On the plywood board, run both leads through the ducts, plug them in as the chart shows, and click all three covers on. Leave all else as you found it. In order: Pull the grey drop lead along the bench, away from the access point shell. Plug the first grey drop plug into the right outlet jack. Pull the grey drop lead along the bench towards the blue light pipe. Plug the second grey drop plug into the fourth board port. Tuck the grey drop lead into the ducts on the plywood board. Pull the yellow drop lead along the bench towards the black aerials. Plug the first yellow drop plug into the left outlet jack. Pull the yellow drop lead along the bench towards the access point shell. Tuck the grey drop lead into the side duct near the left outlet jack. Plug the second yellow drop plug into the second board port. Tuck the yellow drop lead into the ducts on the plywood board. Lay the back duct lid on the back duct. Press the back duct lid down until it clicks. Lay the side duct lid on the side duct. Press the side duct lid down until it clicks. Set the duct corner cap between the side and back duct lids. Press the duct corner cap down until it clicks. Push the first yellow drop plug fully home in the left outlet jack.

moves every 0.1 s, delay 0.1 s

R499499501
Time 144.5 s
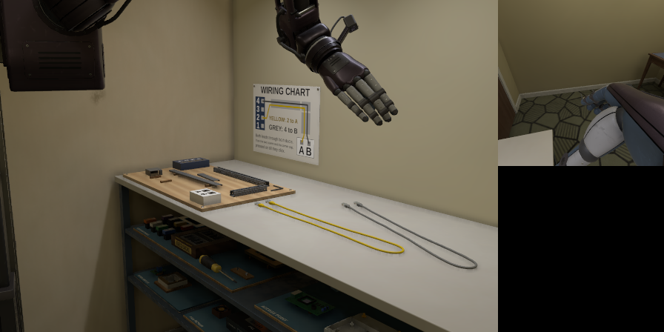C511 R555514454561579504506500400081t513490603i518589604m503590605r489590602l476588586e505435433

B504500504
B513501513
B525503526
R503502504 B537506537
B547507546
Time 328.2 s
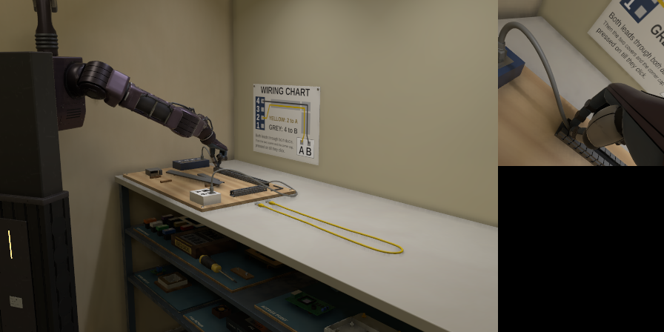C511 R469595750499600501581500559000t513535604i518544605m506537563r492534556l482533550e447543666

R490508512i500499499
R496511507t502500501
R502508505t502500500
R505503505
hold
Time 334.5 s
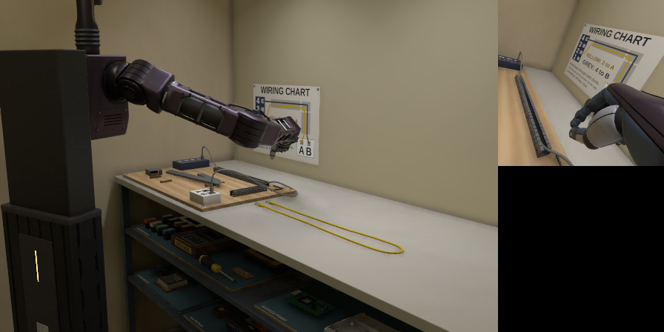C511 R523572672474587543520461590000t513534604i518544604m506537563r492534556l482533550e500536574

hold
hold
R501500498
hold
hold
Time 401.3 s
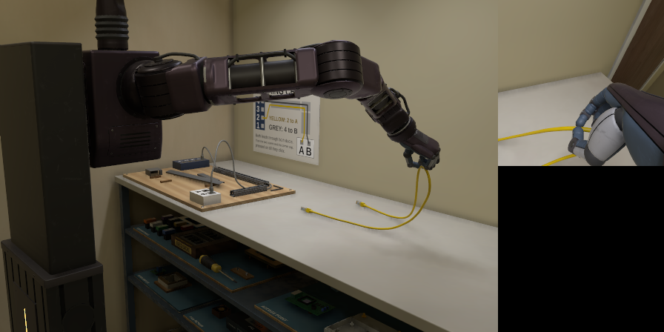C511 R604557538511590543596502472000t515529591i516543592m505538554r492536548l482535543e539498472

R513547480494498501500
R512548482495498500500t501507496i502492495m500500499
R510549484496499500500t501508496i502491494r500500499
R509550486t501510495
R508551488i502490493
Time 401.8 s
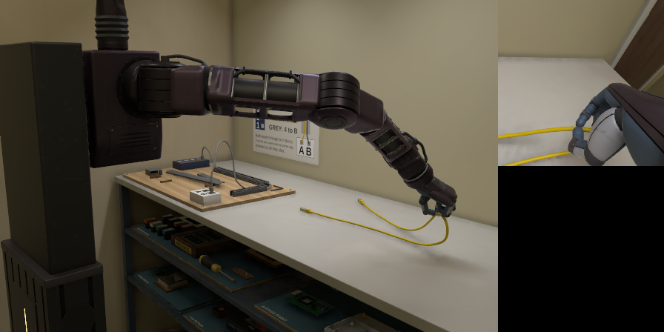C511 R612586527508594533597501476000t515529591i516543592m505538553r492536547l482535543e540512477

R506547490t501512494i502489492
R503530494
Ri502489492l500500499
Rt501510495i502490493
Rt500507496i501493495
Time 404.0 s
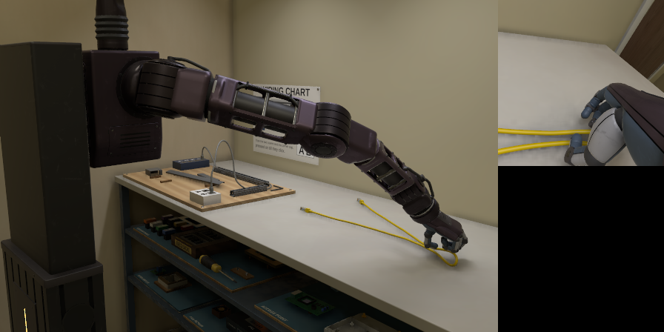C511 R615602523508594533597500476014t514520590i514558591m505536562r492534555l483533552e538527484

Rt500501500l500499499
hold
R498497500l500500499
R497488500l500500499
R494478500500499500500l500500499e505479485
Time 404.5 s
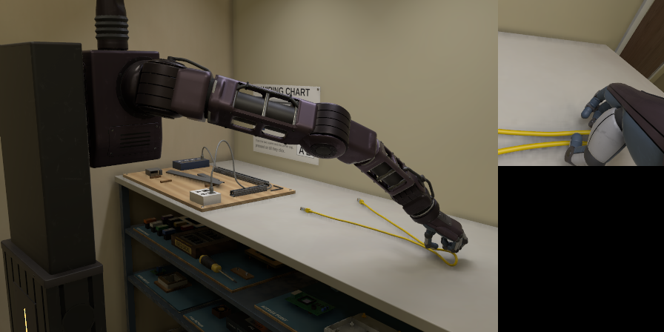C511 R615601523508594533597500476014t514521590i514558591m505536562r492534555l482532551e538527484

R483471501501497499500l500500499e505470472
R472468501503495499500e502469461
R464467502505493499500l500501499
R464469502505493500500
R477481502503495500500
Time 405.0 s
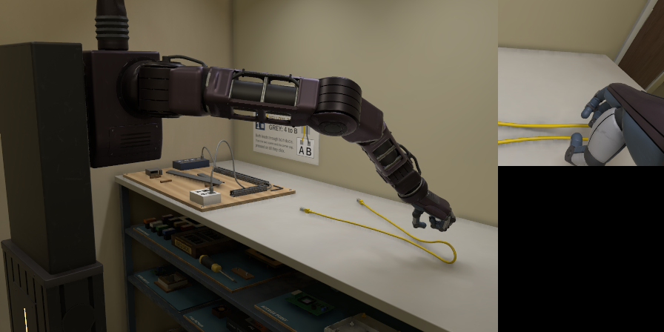C511 R605587524507593537598499483013t514522590i514558591m505536562r492534555l482532550e539513468

R491493501
R498499501
hold
hold
B501501500
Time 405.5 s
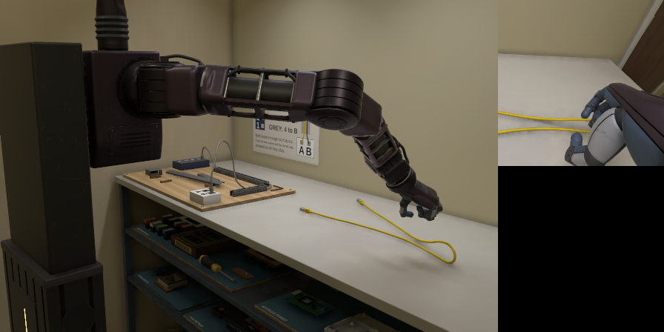C511 R599583524505592540599500487013t514522590i514558591m505536562r492534555l482533550e538511462

B505507504
B514518511
R499500504500500500500 B523530518
R499500507 B530539523
B533543526
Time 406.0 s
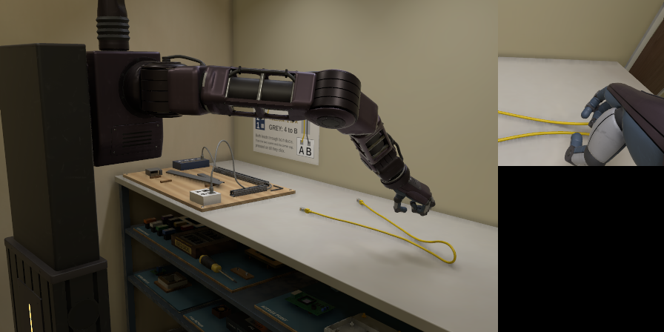C511 R598582533505591541599500489013t514522590i514558591m505536562r492534555l482533550e538511474

B533543526
B530539523
B524531518
B515519511
hold
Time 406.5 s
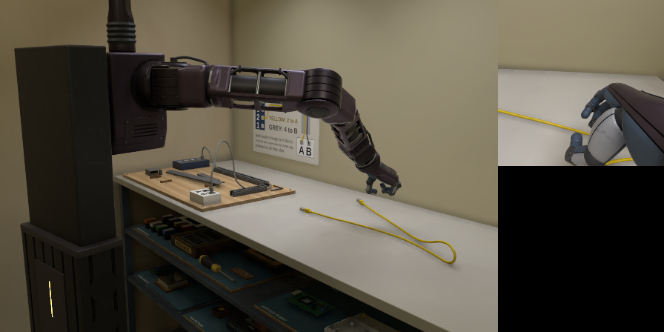C511 R592583581501592540600500499013t514522590i514558591m505536562r492534555l482533550e538511511

hold
hold
hold
hold
hold
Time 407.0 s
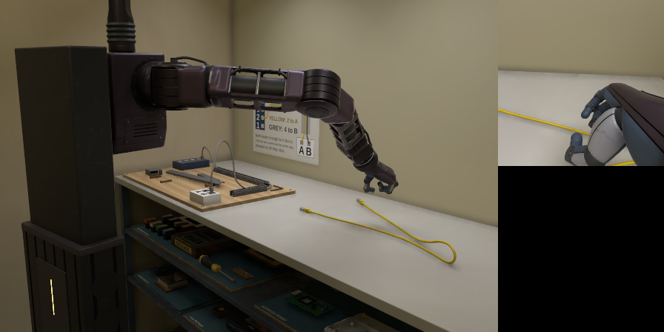C511 R591583582500591541600500499013t514522590i514558591m505536562r492534555l482533550e538511514

hold
hold
hold
hold
hold
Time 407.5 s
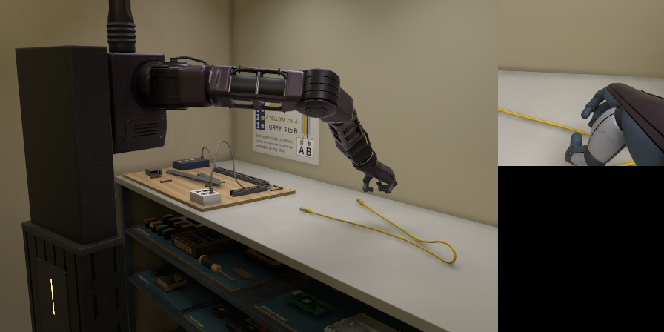C511 R591583584500591540600500499013t514522590i514558591m505536562r492534555l482533550e538511514

R498499501
R495501505500498500500
R489503511499495500500e500505503
R483505518498492501500e500510505
R478506524498490501500e500515507
R472508529498488501500e499517508
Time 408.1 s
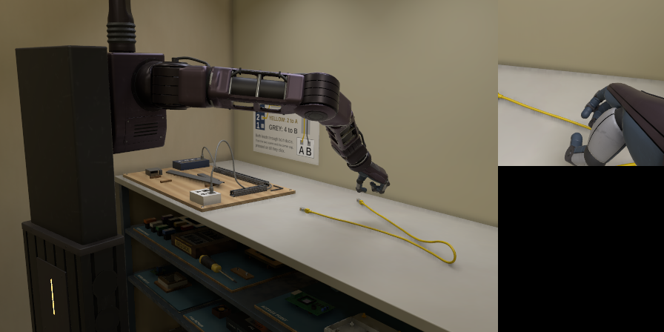C511 R587584588497592539600501506013t514522590i514558591m505536562r492534555l482533550e538513516

R467509531498485502500e498519508
R463509532499484502500e497523509
R459509532499483502500e495527508
R458508530500483502500e493530506
R459507526501482502500e491533504
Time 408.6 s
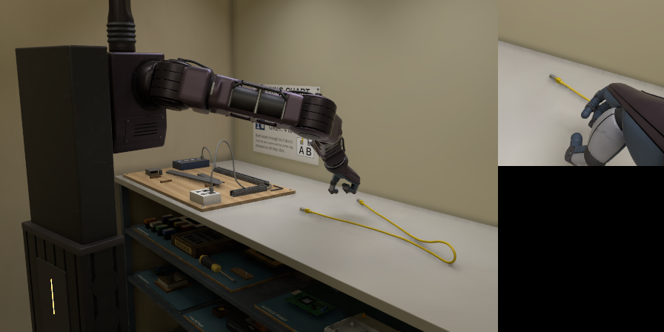C511 R567589606483593533594505535013t514522590i514558591m505536562r492534555l482533550e537524520

R462505521502483501500e490532502
R467503516502485501500e488531499
R471502511503487501500e485533497
R477502504503489500500e483533494
R483502498503490500500e483530492
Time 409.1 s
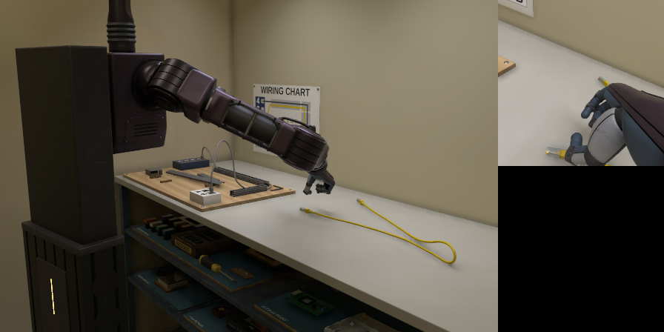C511 R549592614472591530580505559013t514522590i514558591m505536562r492534555l482533550e531541521

R488502495503492500500e483526491
R493503492503494499500e483523490
R496503489502496498500e484520490
R497503489501497499500e487516491
R499503489501498499500e489512492
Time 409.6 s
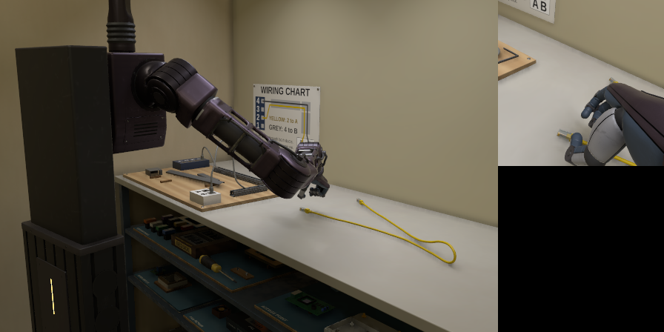C511 R545594610470591530573501569013t514522590i514558591m505536562r492534555l482533550e522555517

R500502492e492508494
R500501496e495504497
R499500499e498502499
hold
hold
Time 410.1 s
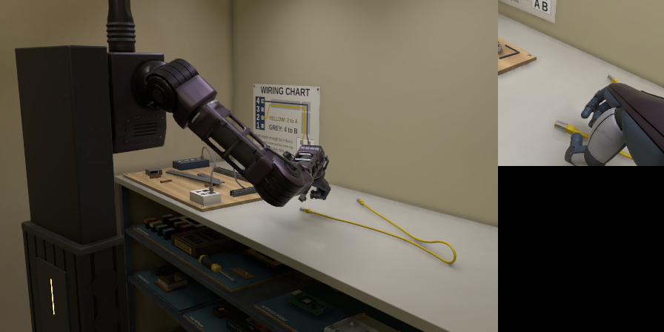C511 R545594607470590530572500570013t514522590i514558591m505536562r492534555l482533550e518559514

hold
R500508507499497499500
R501516514499495498500
R502518515499495499500
R501517511499496499500
R500515506
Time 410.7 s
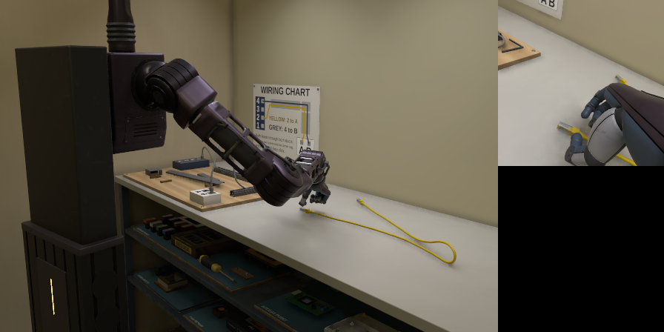C511 R546600611470591528568500574013t514522590i514558591m505536562r492534555l482533550e518560520

R500512502
R499507501
hold
hold
hold
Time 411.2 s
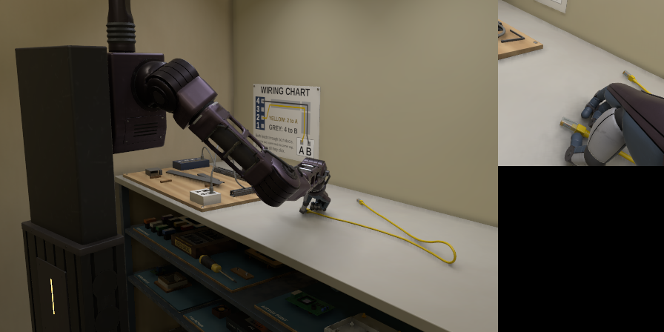C511 R546605613470591527566500575013t514522590i514558591m505536562r492534555l482533550e517561523

hold
R501499501
R502498503
R503498505
R502498505
R502498504
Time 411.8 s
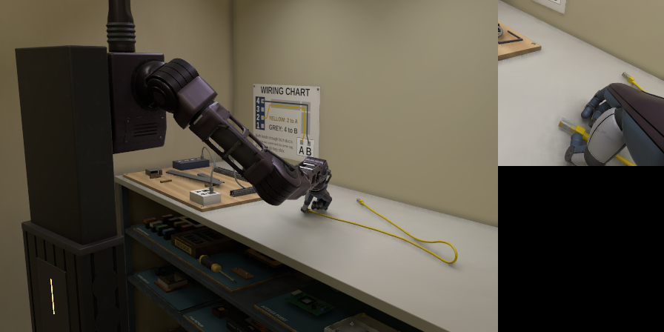C511 R547605614470592527566500575013t514522590i514558591m505536562r492534555l482533550e517561524

R502498503
R501499502
R500499501
hold
Rt501499500
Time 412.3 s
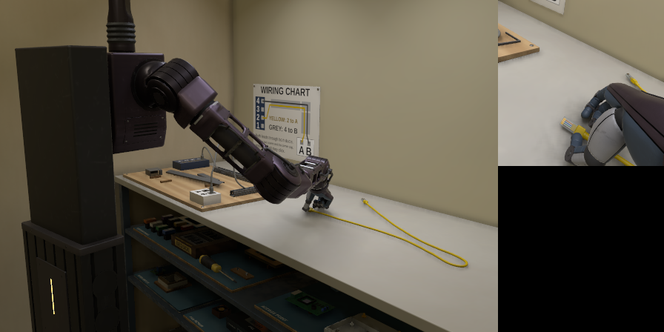C511 R549604616470591527566500575013t514521590i514558591m505536562r492534555l482533550e517560526

hold
hold
hold
hold
hold
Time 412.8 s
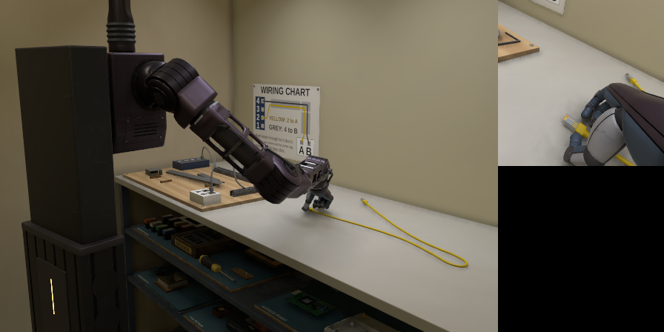C511 R549604616470592527567500575014t515521590i514558591m505536562r492534555l482533550e517560526

hold
hold
hold
hold
R499501499500504500500
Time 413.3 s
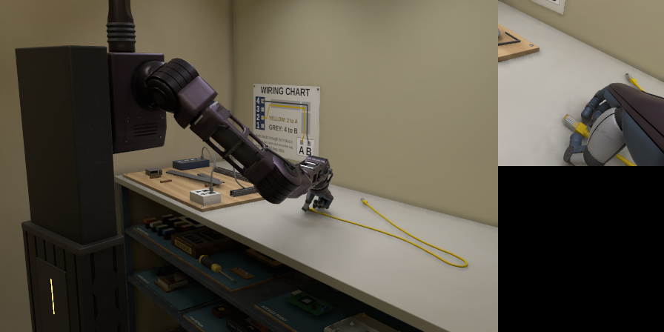C511 R549604616470592527567500575014t515521590i514558591m505536562r492534555l482533550e517560526

R499502498500509500500
R499503498500512500500
R499502498500511500500
R499501499500507499500
hold
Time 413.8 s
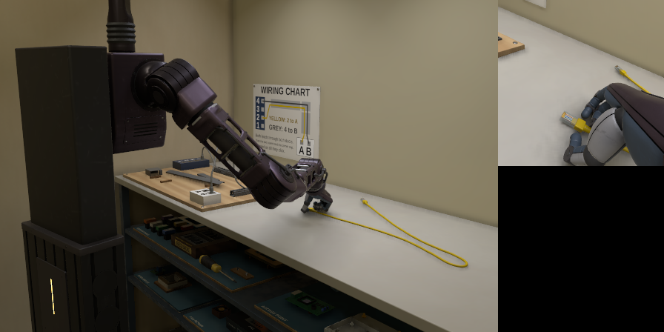C511 R549605615474591531577500563014t515521590i514558591m505536562r492534555l482533550e515563524

R499500500500500500500
hold
hold
hold
R499501501
R499502501
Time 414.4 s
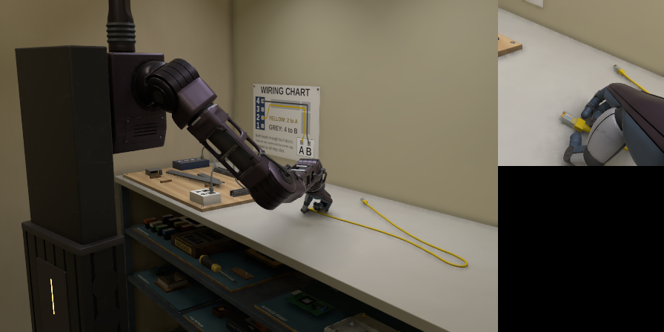C511 R549606615475591531578500563014t515521590i514558591m505536562r492534555l482533550e514563524

R499503500
R499503500
R499499500i500500501
Rt499500501
hold
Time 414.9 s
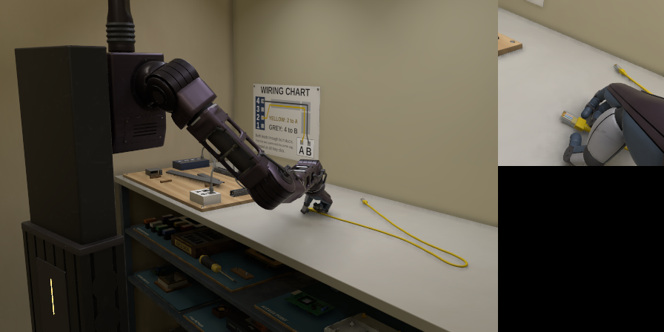C511 R549606615475591531578500563014t515521590i514558591m505536562r492534555l482533550e514563525

hold
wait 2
Rt500504500i500496500
R498501500t500505500i500495500
Ri501495500
Ri501495500
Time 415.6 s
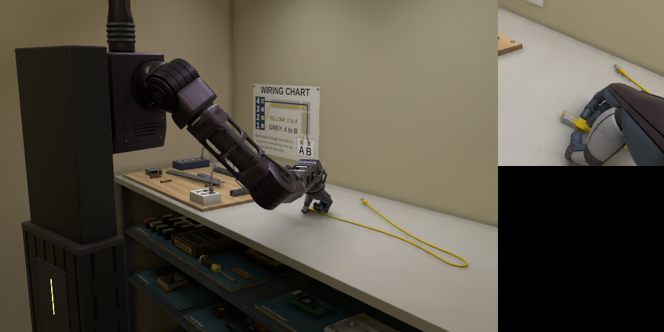C511 R549606615475591532578500563010t514523591i514555592m505536562r492534555l482533550e514563525

Rt500502500i501495500
Ri500495500
Rt499497500i500495500
Rt500500499i500498499
Rt501503498i501497497m500500498r500500498l500500499
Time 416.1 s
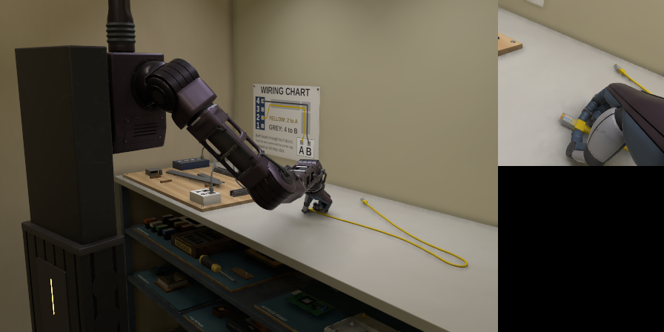C511 R549606615475591532578500563005t515525591i515549592m505536562r492534555l482533550e514563525

Rt501506498m500500497l501500498
Ri500497499r500500497
Rt500502500i500498500m500500497l501500498
Rm500500497r500500498l500500498
R499501500r500501498
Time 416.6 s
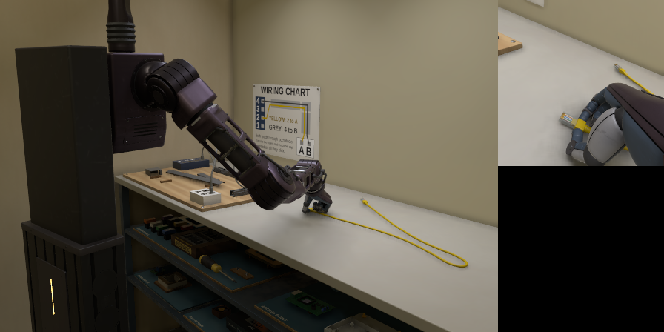C511 R549606615475591531578500563004t515526590i515548591m506536559r492534553l483533548e514563525

Rl500501499
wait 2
Rt500503499i501497499r500500499
Rm500501499l500500499
Rt500504498i501496498m500501498r500501498
Rl500500498
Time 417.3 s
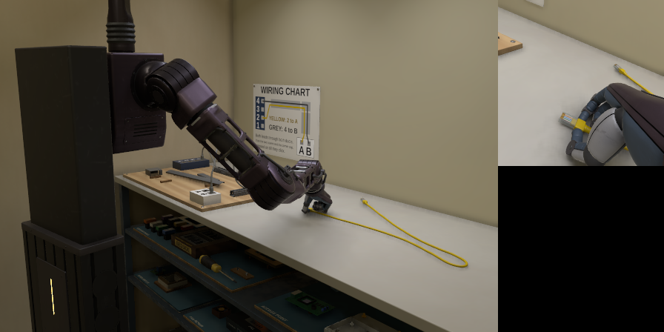C511 R549606615475591532578500563004t515526590i516548591m506537556r492535550l482534545e514564524

Rm500500498r500501498
R498497500504500504500t500505499i501495498m500500498
R498492499510500508500r499501498l500501499
R498491499514500511500t500503500i500496499
R499493499515500512500t500502499i499497499m500500501r500500501
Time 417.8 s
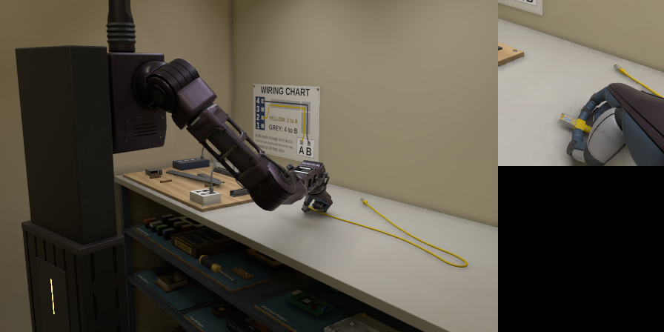C511 R548605615470588537578500563004t515527590i516548591m506537554r492536548l482534544e514563523

R499495499515500512500m500500502r500499502l500499502
R500495500515501512500m500500503
R499496500516501512500r500499502
R499496500516500512500
R499497500511500508500
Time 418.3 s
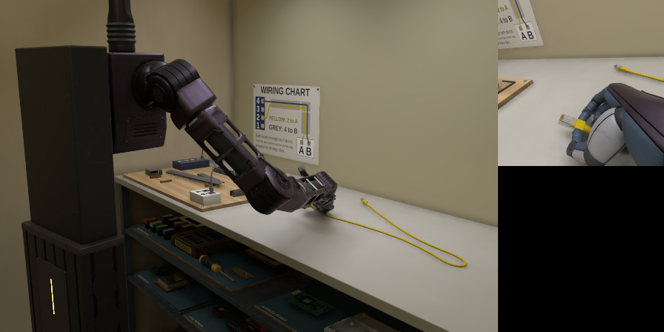C511 R548601615452563561578500562004t515526590i515548592m506537556r491535550l482534545e513565520

hold
R499500501501500501500
hold
hold
hold
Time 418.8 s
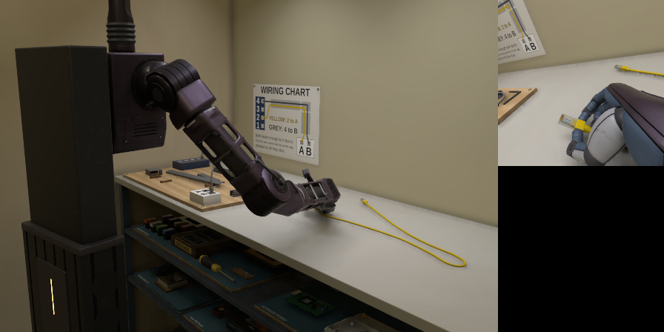C511 R548601615448556565578500562004t515526590i515548592m506537556r492535550l482534545e511566521

hold
Rt500504499i501495498m500500501l501500501
Rt501507498i502493497m500500499l501500500
Rt501508497i502492496m500500498r500501498l500501499
hold
Rm500500498l500501498
Rr500501498
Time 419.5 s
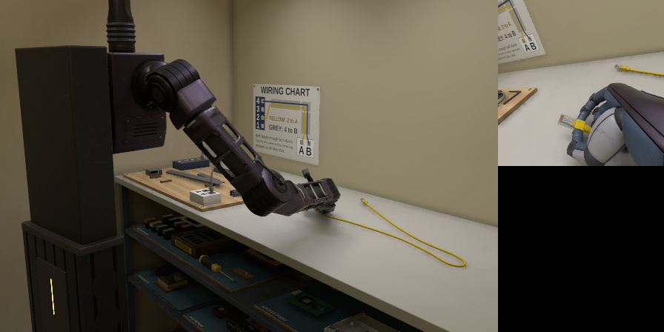C511 R548601615448556565578500562003t514527590i517547592m506537555r492535549l482535544e511566521

Rm500501498
hold
R497498501500500499500t501509496i500491495
R489495503499498492500t501514494i501487492
R482491505497495485500t502515493i503486491
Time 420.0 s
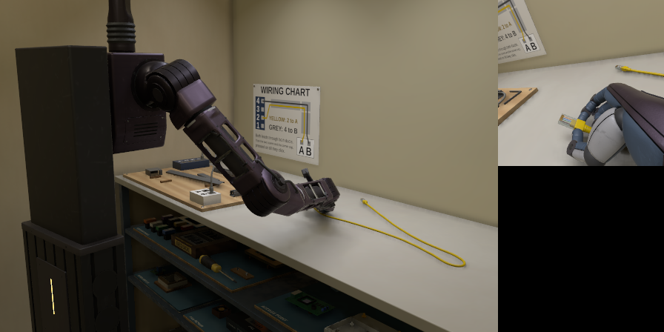C511 R547600616449557565578499563004t515527590i515547592m506538553r492536547l482535543e511566521

R478488506497494482500i503486491
R477488506497493482500t502517491i503484490
R477488506497493482500
R477488507497493481500t503520489i504482488
R477488507497494481500t502516492i503486491l500500499
